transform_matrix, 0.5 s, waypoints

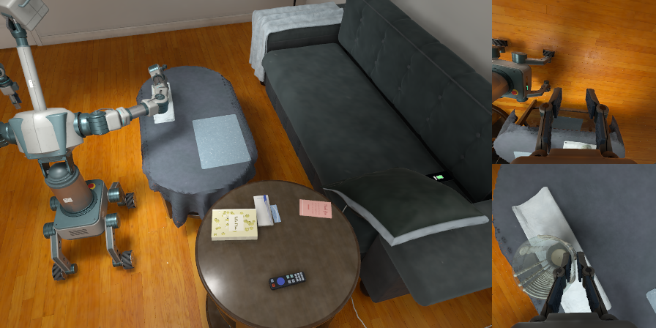R 716 -534 133, 40 -16 -90, -40 -92 -1, 9. L 456 253 313, 0 0 -100, 99 17 0, 42. Base. Camera -1230 -710 1521, 64 -13 -75, -18 -98 1
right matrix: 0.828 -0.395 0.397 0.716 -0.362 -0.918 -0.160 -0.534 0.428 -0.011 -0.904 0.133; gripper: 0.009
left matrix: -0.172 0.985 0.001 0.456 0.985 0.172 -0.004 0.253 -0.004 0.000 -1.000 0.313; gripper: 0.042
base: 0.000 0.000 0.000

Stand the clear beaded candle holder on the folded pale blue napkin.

right matrix: 0.827 -0.401 0.395 0.715 -0.366 -0.916 -0.163 -0.534 0.428 -0.009 -0.904 0.130; gripper: 0.036
left matrix: -0.172 0.985 0.001 0.457 0.985 0.172 -0.003 0.253 -0.003 0.000 -1.000 0.313
base: 0.000 0.000 0.001
